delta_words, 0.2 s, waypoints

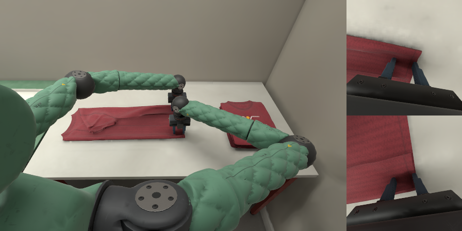R 51 809 658, 0 100 0, 100 0 6, 43. L 40 809 845, 0 100 1, 100 0 6, 43. Base. Camera 1625, 2 72 70, 100 -2 0

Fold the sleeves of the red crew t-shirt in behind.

R left 1 down 3 tipaway 0 close 3 L down 4 near 1 tipaway 0 close 3 B500500500
